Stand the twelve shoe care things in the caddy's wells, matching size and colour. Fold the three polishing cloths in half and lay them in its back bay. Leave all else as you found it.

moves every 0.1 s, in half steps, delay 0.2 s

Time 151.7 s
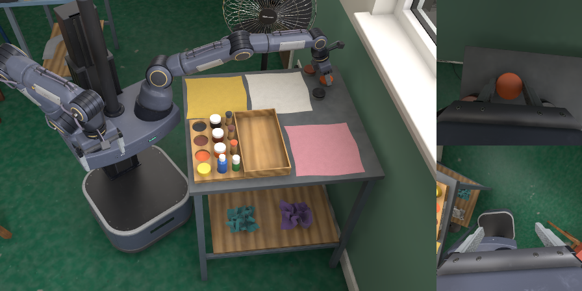C549 R412756458499600500420500440110e347695501 L619804605536593504510500401055e522743586

L478430498e484464489
L469418491
L452422473
L433440457
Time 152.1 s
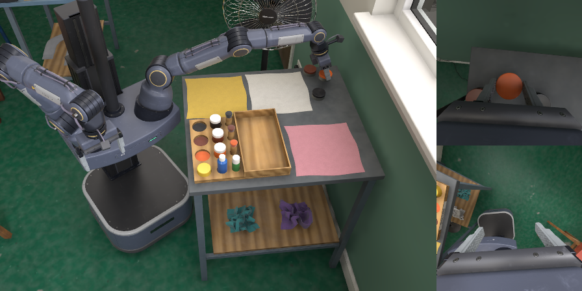C549 R412756458499600500420500440110e347695501 L616794604536593504510500401055e519738585

L423464442
L421480437
L417488434
L417488436
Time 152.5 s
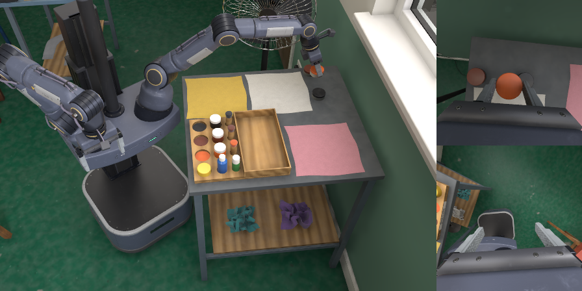C549 R412756458499600500420500440110e347695501 L602783594536593503510500401055e507720578

L417488434
L418488432e429452487
L418488432e429458492
L421486435e433464501
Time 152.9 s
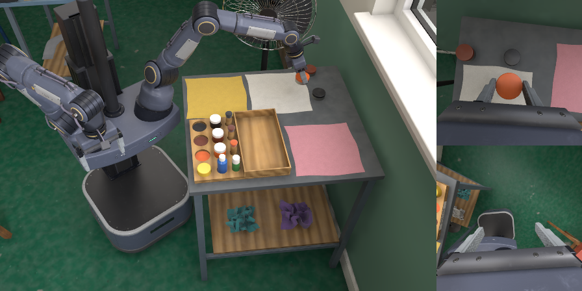C549 R412756458499600500420500440110e347695501 L585781580536593504510500401055e490705574

L421488435e435468508
L418490432499502502500e438472511
L419492430
L420492432
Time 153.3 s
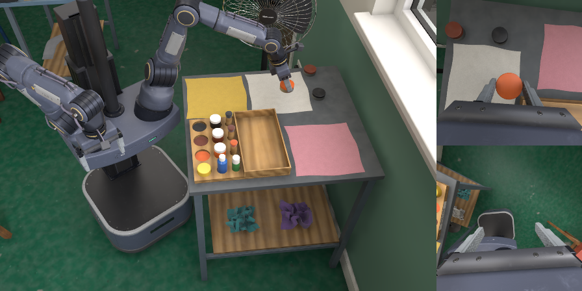C549 R412756458499600500420500440110e347695501 L567779567536593504510500401055e475697574

L418494432
L418494432
L420496432e450490492
L418498432e449494483
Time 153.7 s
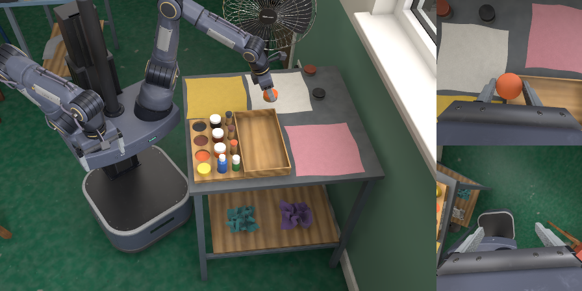C549 R412756458499600500420500440110e347695501 L550777552536593503510500400055e463693577

L419500434
L421500435
L420500432
L420500432
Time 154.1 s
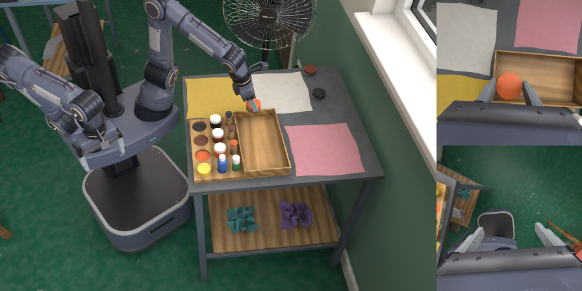C549 R412756458499600500420500440110e347695501 L533777538536593504510500400055e452691575

L418500432
L417502434
L421502435
L421500435
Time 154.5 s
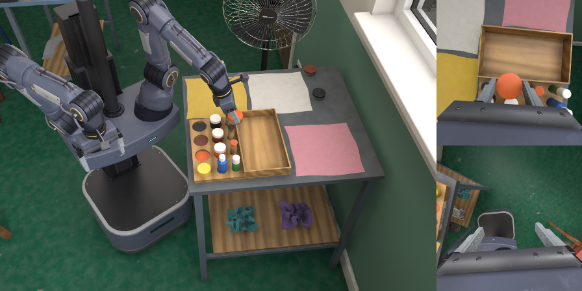C549 R412756458499600500420500440110e347695501 L513778522536593504510500400055e439692568

L421500435498502499500
L421504437
L428516441
L436534448
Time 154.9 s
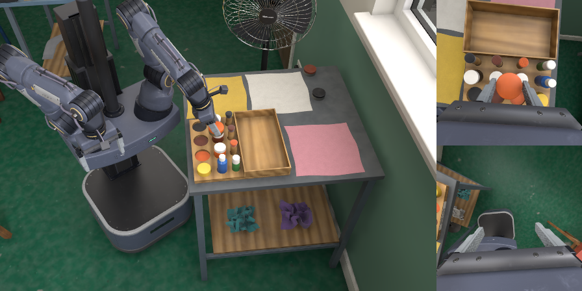C549 R412756458500600500420500440110e347695501 L498778509536593503509500400055e431694564

L461556470
L488566490
L500562500
L501542502
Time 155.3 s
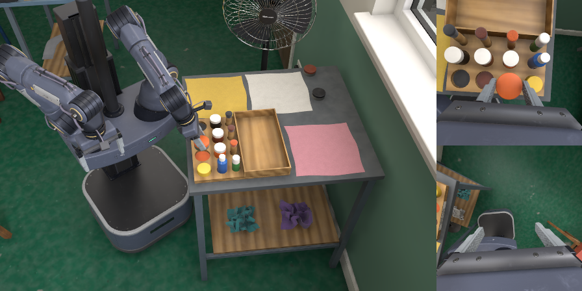C549 R412756458500600500420500440110e347695501 L486790500536593503509500400055e423699554

L499522504
hold
hold
L501498502
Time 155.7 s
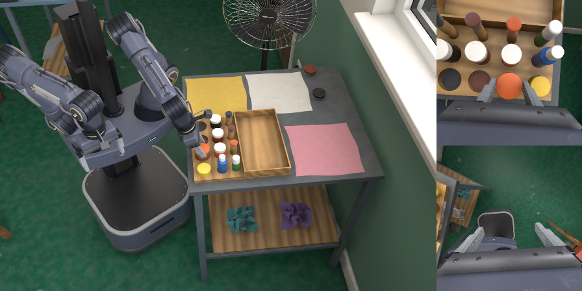C549 R412756458500600500420500440110e347695501 L486796500536593503509499400055e423700551

L501500502
L499502502
L499504502
L501506502
L501508502
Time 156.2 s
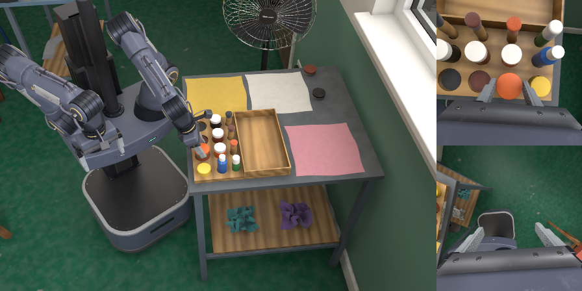C549 R412756458500600500420500440110e347695501 L486796500536593503509500400055e423700551

L501508502502500501500
L501506502
hold
hold
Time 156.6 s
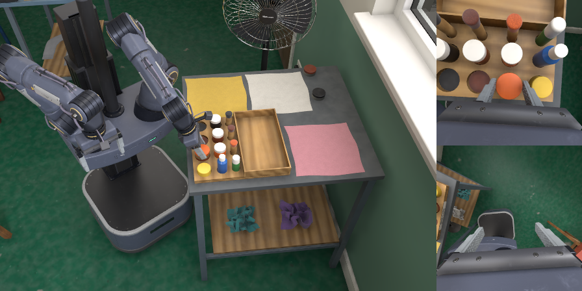C549 R412756458500600500420500440110e347695501 L487798500536593503509500400055e424701550

hold
hold
hold
L501500502
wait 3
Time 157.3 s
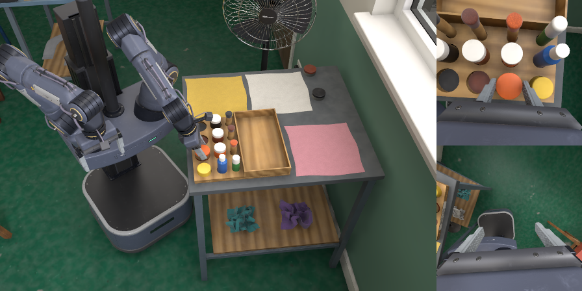C549 R412756458500600500420500440110e347695501 L487798500536593504509501400055e424701549

L499500502
L499502502498502501500
L499506502
L499508502
L499508502
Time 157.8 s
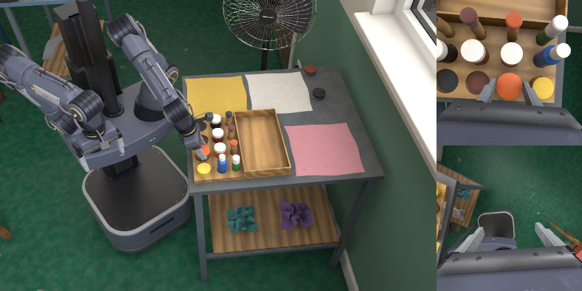C549 R412756458500600500420500440110e347695501 L487799501535594503508500400055e424701549

L499506502
L499506502
L499504502
hold
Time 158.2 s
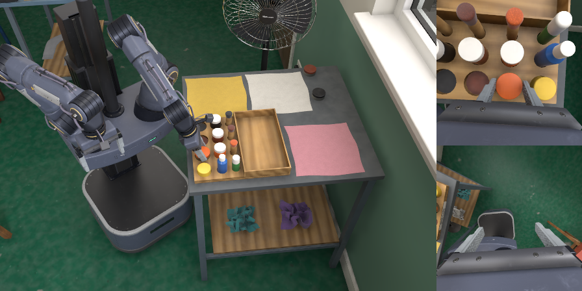C549 R412756458500600500420500440110e347695501 L487801500535594502508500400055e424701548

hold
L499498502500498500510
hold
hold
hold
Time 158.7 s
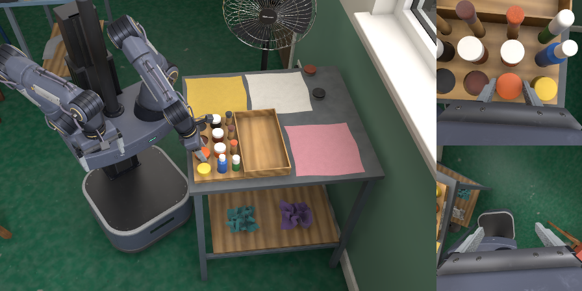C549 R412756458500600500420500440110e347695501 L487801501535594503509500400055e424701548

hold
hold
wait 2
L499480502
L498458501500500500503
